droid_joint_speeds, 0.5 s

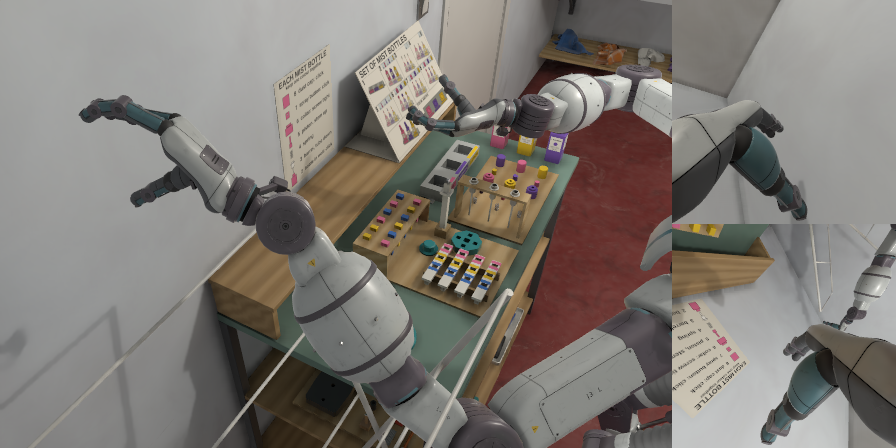R joints 94 59 -68 133 -12 -35 -24, 728 -94 462, 93 -1 38, 9 98 -18, 119, tips 21 -14 152, 33 129 154, 9 130 155. L joints 83 56 -10 88 8 -29 33, 866 667 702, 91 37 -18, -20 0 -98, 119, tips 21 14 152, 30 -130 154, 6 -130 154. Torso joints 441. Camera 232 1080 1158, 42 -63 -65, -85 -53 -4

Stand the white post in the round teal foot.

[0.17, -0.08, 0.01, -0.07, 0.82, -0.66, 0.99, 0.00, 0.000, 0.000, 0.000, 0.000, 0.000, 0.000, 0.000, 0.000, 0.000, -0.01, 0.00, 0.01, 0.00, -0.01, 0.00, 0.00, 0.00, 0.000, 0.000, 0.000, 0.000, 0.000, 0.000, 0.000, 0.000, 0.000, 0.004]
